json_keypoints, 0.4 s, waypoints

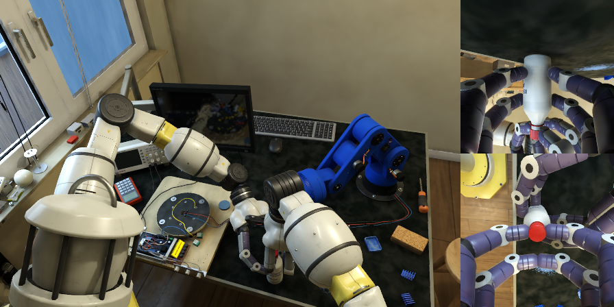R 608 178 129, -1 0 -100, 70 72 0, 20, tips 29 -22 210, 29 23 210, -29 9 210, -29 -9 209. L 588 209 65, -9 -87 -49, 99 -10 0, 34, tips 30 30 233, 29 -30 233, -29 -35 234, -29 36 234. Camera 223 -358 1202, 31 67 -67, 86 -49 -10
{"right": {"points": [609.2, 177.5, 249.4, 594.1, 163.7, 129.4, 621.9, 192.2, 129.3], "thumb": [29.0, -22.4, 210.3], "index": [29.5, 23.0, 209.8], "middle": [-29.5, 9.0, 209.7], "ring": [-29.5, -9.5, 209.3]}, "left": {"points": [598.6, 313.7, 123.9, 614.8, 206.6, 65.5, 560.7, 212.3, 65.3], "thumb": [29.7, 30.4, 233.2], "index": [29.5, -29.5, 232.9], "middle": [-29.5, -34.9, 233.9], "ring": [-29.5, 36.1, 233.5]}}

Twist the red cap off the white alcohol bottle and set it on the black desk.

{"right": {"points": [613.8, 186.0, 250.7, 608.3, 174.6, 130.7, 619.4, 197.3, 130.7], "thumb": [29.1, -4.6, 200.1], "index": [29.5, -3.6, 195.5], "middle": [-29.5, -16.1, 193.0], "ring": [-29.5, 16.1, 193.6]}, "left": {"points": [598.2, 313.7, 120.6, 606.9, 207.1, 62.5, 567.3, 211.4, 62.5], "thumb": [29.5, 4.2, 222.6], "index": [29.5, 7.1, 216.9], "middle": [-29.5, 6.2, 217.7], "ring": [-29.5, -4.7, 217.6]}}
